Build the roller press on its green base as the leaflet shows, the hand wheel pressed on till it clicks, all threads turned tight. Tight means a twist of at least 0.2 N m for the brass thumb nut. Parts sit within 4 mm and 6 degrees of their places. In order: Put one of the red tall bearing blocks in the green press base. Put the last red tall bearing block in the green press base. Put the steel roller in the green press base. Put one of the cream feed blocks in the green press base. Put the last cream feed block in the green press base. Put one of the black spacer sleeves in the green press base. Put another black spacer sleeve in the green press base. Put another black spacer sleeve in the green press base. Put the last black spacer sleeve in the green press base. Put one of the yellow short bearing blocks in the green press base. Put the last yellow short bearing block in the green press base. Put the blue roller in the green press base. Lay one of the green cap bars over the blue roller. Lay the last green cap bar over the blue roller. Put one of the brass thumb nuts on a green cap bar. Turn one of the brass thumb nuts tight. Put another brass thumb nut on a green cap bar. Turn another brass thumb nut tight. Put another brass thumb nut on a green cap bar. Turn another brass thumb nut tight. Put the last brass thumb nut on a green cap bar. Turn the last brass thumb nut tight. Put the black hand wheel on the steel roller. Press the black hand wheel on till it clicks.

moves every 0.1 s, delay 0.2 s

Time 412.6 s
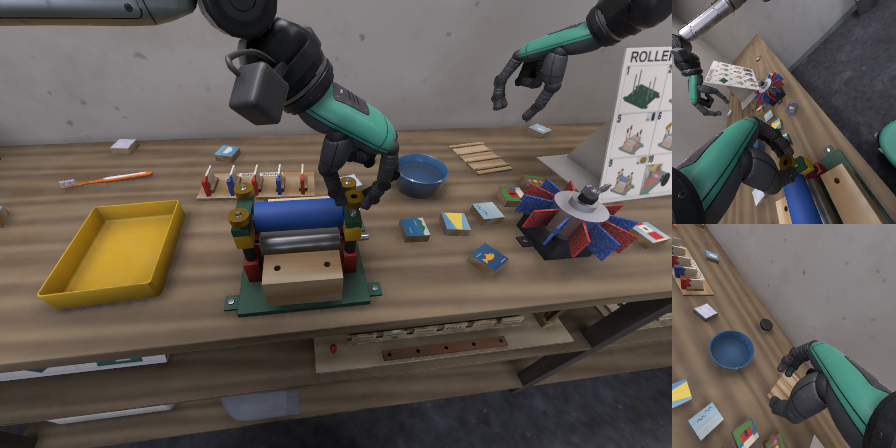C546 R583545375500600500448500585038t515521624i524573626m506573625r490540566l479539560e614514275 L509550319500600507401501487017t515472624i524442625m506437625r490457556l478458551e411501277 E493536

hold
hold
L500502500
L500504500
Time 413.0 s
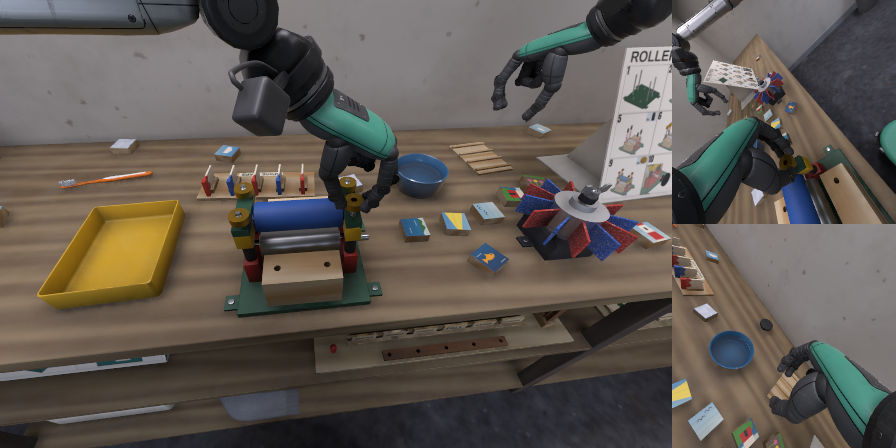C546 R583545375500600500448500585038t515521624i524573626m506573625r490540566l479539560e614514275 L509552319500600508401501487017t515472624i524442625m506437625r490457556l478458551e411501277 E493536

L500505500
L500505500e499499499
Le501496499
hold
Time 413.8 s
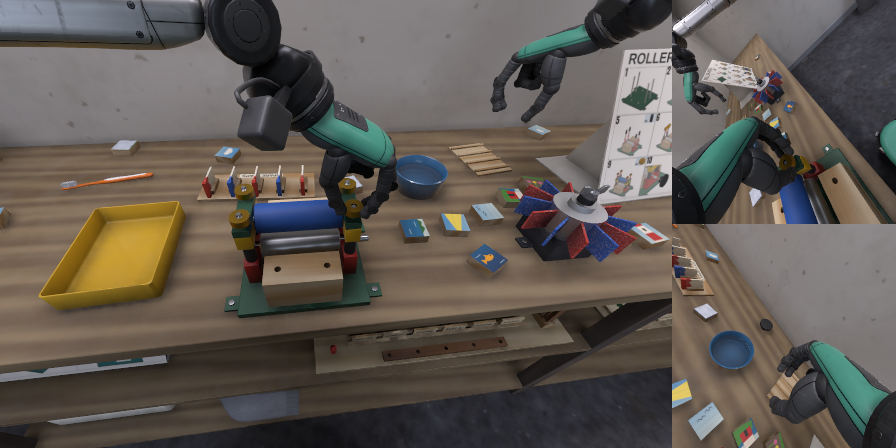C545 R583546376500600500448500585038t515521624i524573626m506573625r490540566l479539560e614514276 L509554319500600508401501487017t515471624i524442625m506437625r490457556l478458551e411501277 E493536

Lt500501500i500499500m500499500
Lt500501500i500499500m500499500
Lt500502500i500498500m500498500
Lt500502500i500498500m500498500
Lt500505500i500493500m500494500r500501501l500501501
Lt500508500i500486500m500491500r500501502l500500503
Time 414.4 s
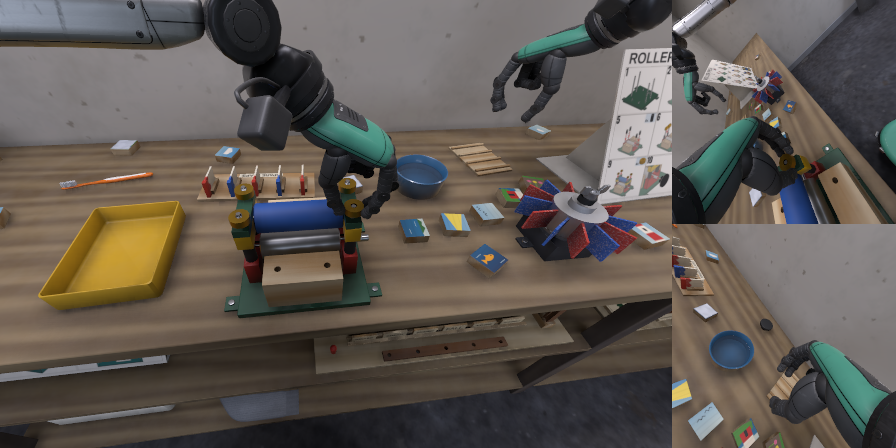C546 R583546376500600500448500585038t515521624i524573626m506573625r490540566l479539560e614514275 L509554319500600508401501487022t515474625i524439626m507435625r490457556l478458551e411501277 E493536

Lt500506500r500502506l500501503
Lt500503500r500501504l501502506
Li499498500r500503504
Lr500502503l500500503
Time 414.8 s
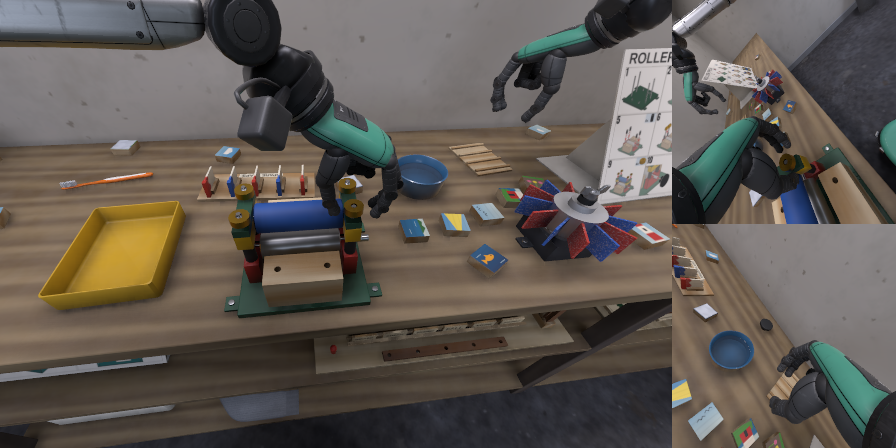C546 R583546376500600500448500585038t515521624i524573626m506573625r490540566l479539560e614514275 L509554319500600508401501487040t515481625i524426626m507426625r490459560l478459554e411501277 E493536

Lr500501503l500500502
L504500501496500500500r500500502
L508500505492500500500r500500502
L511500511493500500500r500499502
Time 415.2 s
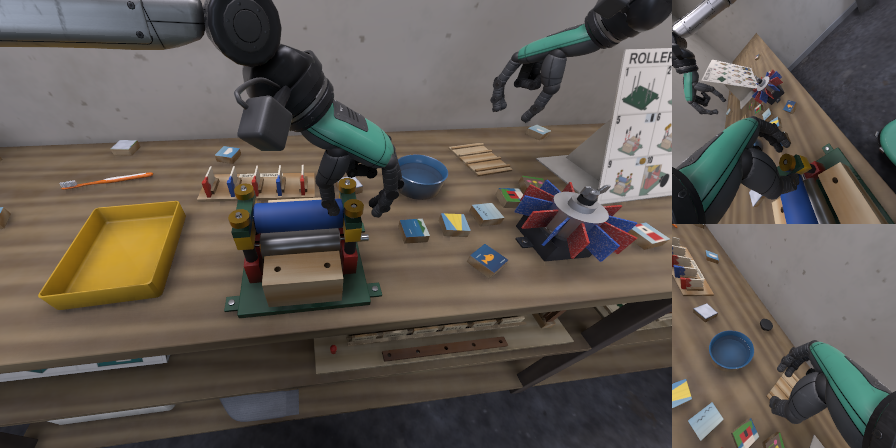C546 R583546376500600500448500585038t515521624i524573626m506573625r490540566l479539560e614514275 L509554319500600508401501487041t515481625i523425626m507426625r490461563l478460558e411501277 E493536

L512500515
L516500513
L520500506t498493499
L521500495t500490499
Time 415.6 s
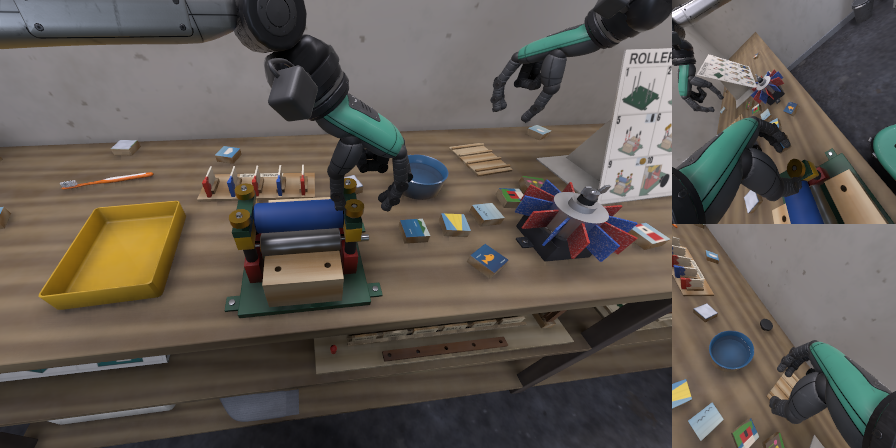C546 R583546376500600500448500585038t515521624i524573626m506573625r490540566l479539560e614514275 L513554323500600500401499487046t516487625i523425626m507426625r490460566l478461559e417504281 E493536

L517500486t503489499
L507499480t506491499
L496499478t507496500e490491492
L485499485t503501500
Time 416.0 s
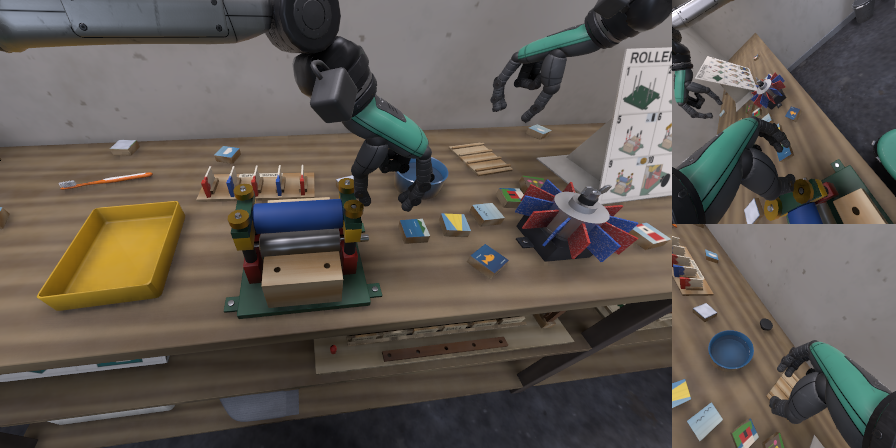C546 R583546376500600500448500585038t515521624i524573626m506573625r490540566l479539560e614514275 L520555321500600500401500487037t511478623i523425626m507426625r490460566l478461559e422503283 E493536

L480500494t501504501
L482500505t499504501
L487500513t498505501
L495500519
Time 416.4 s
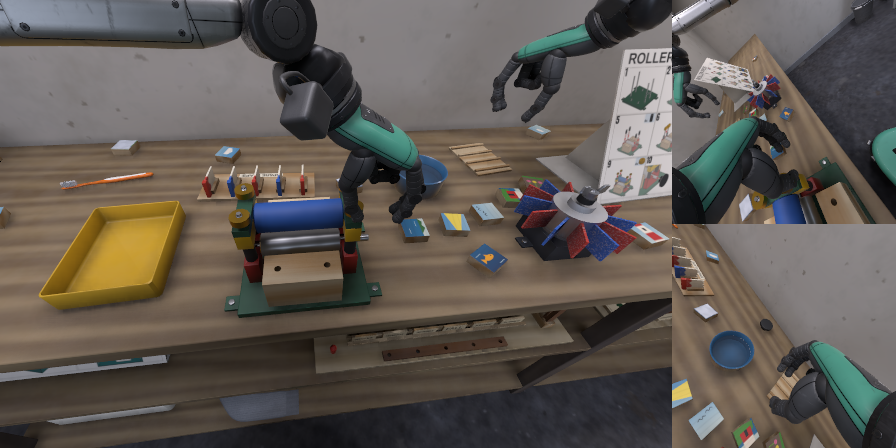C545 R583546376500600500447499585038t515521624i524573626m506573625r490540566l479539560e614514276 L515555317500600500401500487037t517478624i523425626m507426625r490460566l478461559e417502280 E493536

L503500520t494502500
L514500515t493498500
L521500507t494494499e519496507
L522500496t497492499
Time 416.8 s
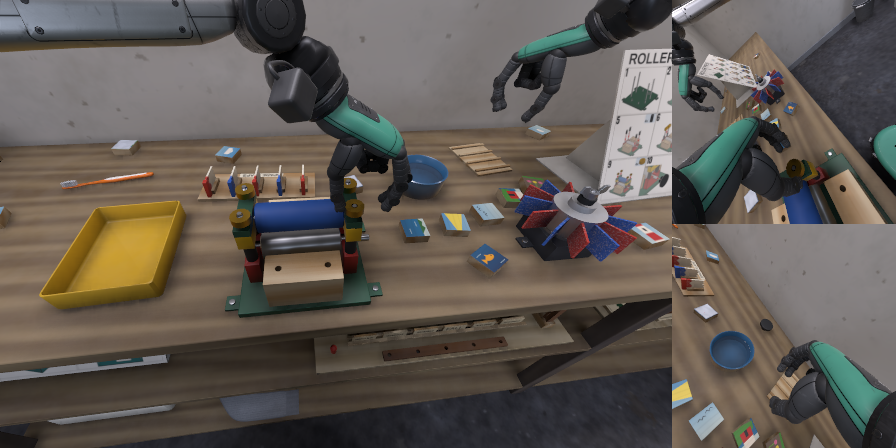C545 R583545376500600500448500585038t515521624i524573626m506573625r490540566l479539560e614514276 L514554323500600500401500486047t517487625i523425626m507426625r490460566l478461559e417504281 E493536

L517499486t501490499
L507499480t505491500
L497499479t508495500
L486500485t508500501
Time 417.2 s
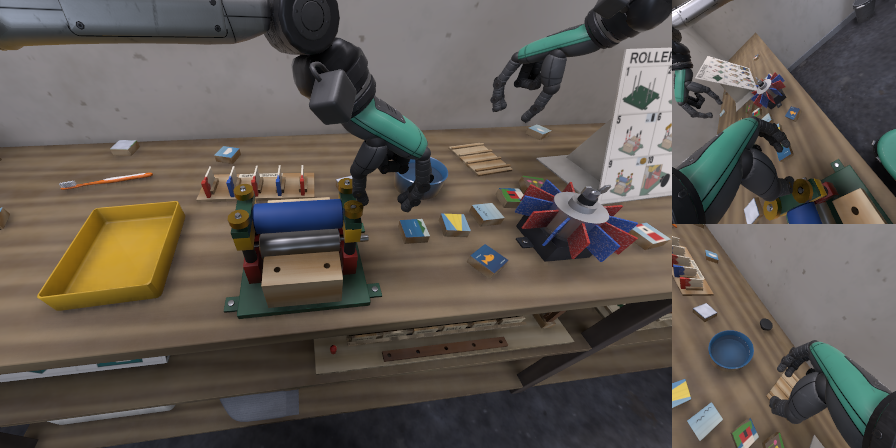C546 R583546376499600500448500585038t515521624i524573626m506573625r490540566l479539560e614514275 L520555321500600500401500487039t507479623i523425626m507426625r490460566l478461559e422503283 E493536

L480500493t506503501
L481500505t501506501
L487500513t499508501
L495500518t497507500e503504503
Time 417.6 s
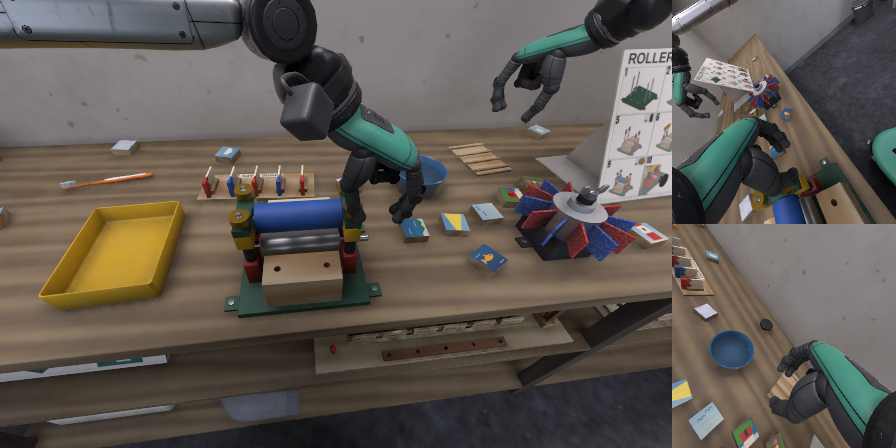C545 R583546376499600500447499585038t515521624i524573626m506573625r490540566l479539560e614514276 L515555317500600500401500487035t518475624i523425626m507426625r490460566l478461559e417502281 E493536

L503500520t493505500e511501506
L513500516t492500500
L521500508t493495500
L522500496t496492499
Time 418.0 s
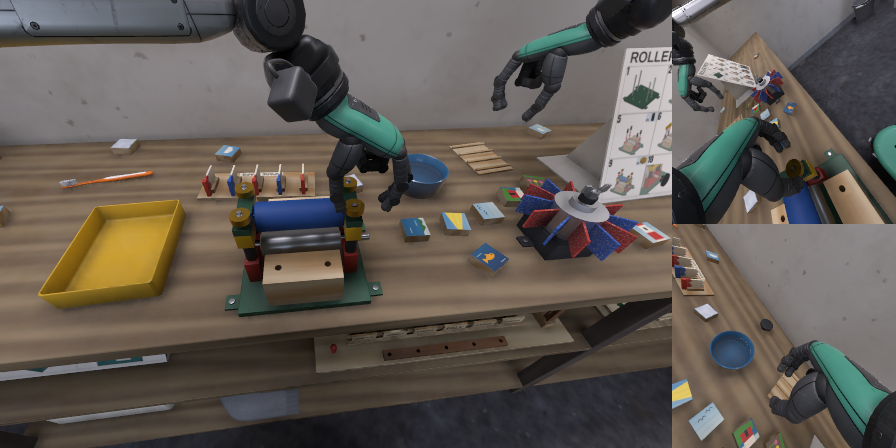C546 R583545376500600500448500585038t515521624i524573626m506573625r490540566l479539560e614514276 L513554323500600500401500486048t518488625i523425626m507426625r490460566l478461559e417503281 E493536

L518499486t500490499
L508499480t505490500
L498499478t508493500
L486500484t509499501e485495491
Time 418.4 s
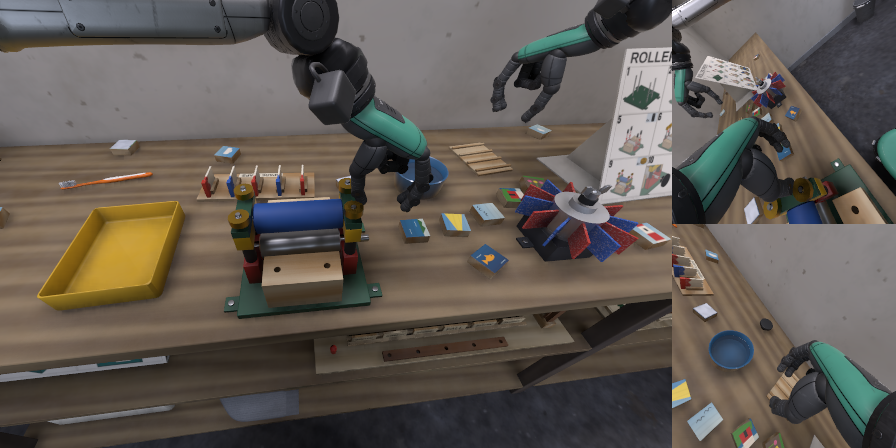C546 R583546376500600500448500585038t515521624i524573626m506573625r490540566l479539560e614514275 L520555322500600500401500487040t506481623i523425626m507426625r490460566l478461559e422503283 E493536

L480500493t508503501
L481500505t504505501
L486500513t500508501
L495500518t497508501
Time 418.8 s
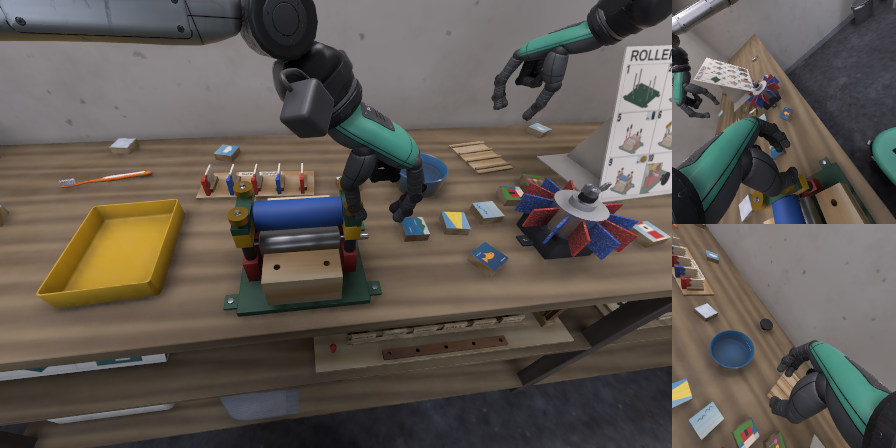C546 R583545375499600500448499585038t515521624i524573626m506573625r490540566l479539560e614514276 L515554317500600500401500487033t519473623i523425626m507426625r490460566l478461559e417501280 E493536

L503500520t493507501
L513501516t491502500
L521500509t490496499e520497508
L523500496t493491499
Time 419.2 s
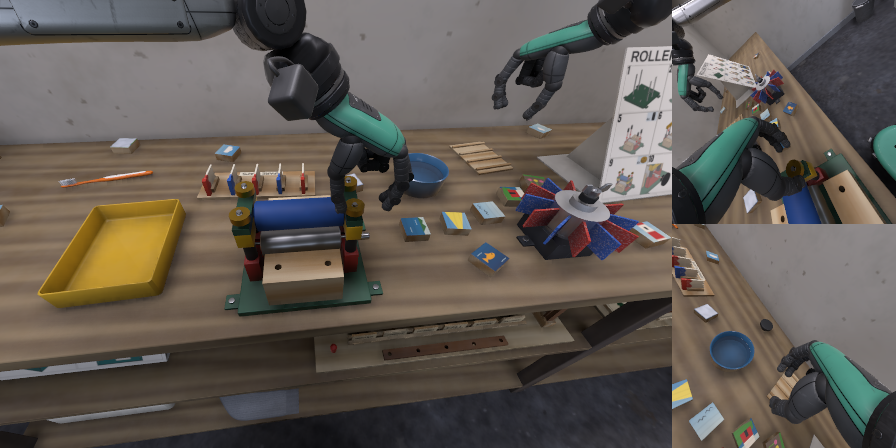C546 R583545375500600500448499585038t515521624i524573626m506573625r490540566l479539560e614514276 L514554323500600500401500486048t520489625i523425626m507426625r490460566l478461559e417503281 E493536

L519499485t499488499
L509499477t504489500
L499499475t509492500
L486500482t509498501
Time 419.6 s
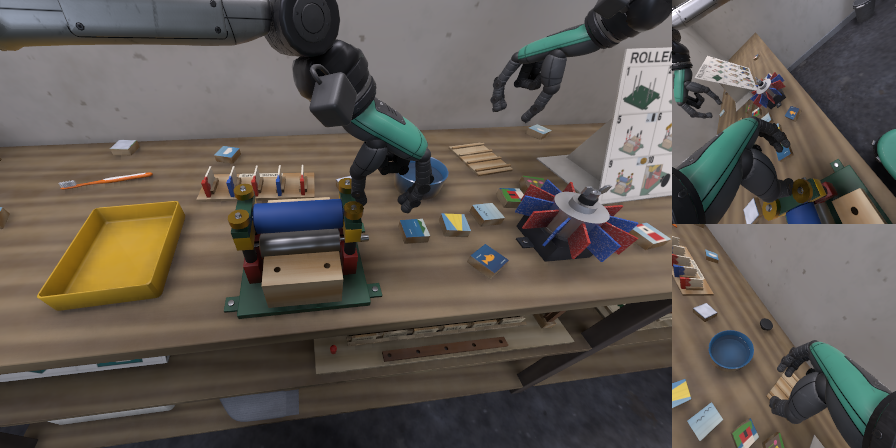C546 R583546376500600500448500585038t515521624i524573626m506573625r490540566l479539560e614514275 L520555321500600500401500487040t505481623i523425626m507426625r490460566l478461559e422502283 E493536

L478500493t504502501
L480500507t502504501e487502494
L487500516t500504500
L492500518
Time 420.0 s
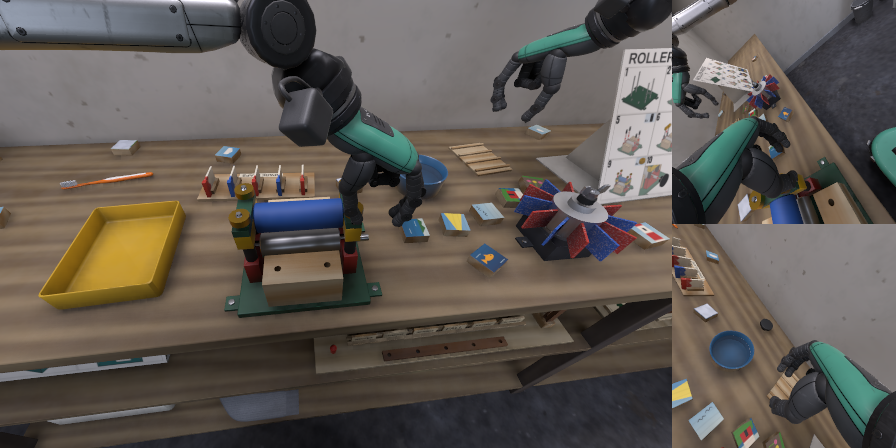C546 R583545376500600500447500585038t515521624i524573626m506573625r490540566l479539560e614514276 L515555316500600500401500487037t515478624i523425626m507426625r490460566l478461559e416502280 E493536

L494499514
L492498503t495498500
L489498493
L492498492t500499500
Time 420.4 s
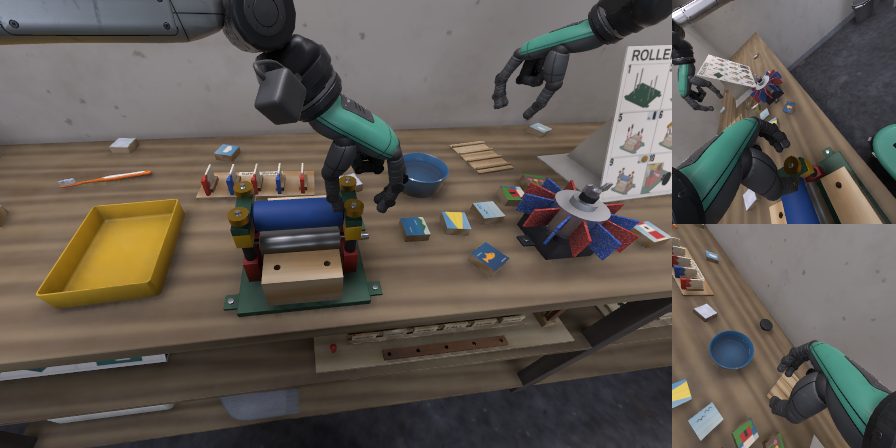C546 R583545375499600500448499585038t515521624i524573626m506573625r490540566l479539560e614514275 L511554321500600500401500487042t516482624i523425626m507426625r490460566l478461559e415503280 E493536

L497499496
hold
hold
hold
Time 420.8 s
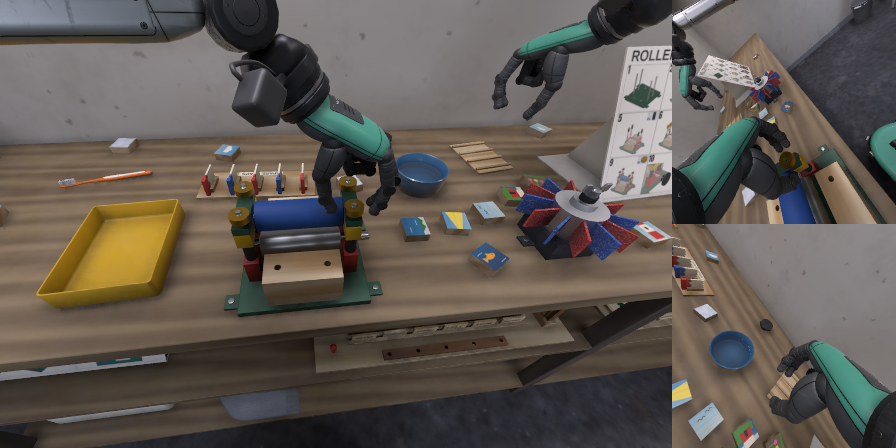C546 R583545375500600500448500585038t515521624i524573626m506573625r490540566l479539560e614514275 L508554319500600500401500487040t515480624i523425626m507426625r490460566l478461559e412503278 E493536

hold
L506500501
L512501503
L514501509
L512501514
